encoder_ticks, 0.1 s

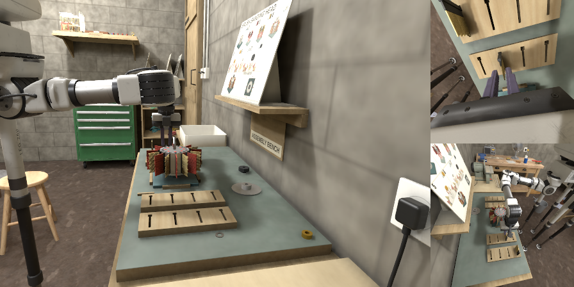R joints 16 96 -90 109 -85 88 0, 610 300 117, 0 1 -100, 100 5 0, 17. Torso joints 615. Base. Camera 632 -762 377, 17 96 -24, 99 -16 3
2226,3135,1021,3285,1084,3045,2047,17,615,0,0,2048

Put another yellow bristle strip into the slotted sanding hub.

2226,3121,1001,3287,1065,3030,2048,17,615,0,0,2048
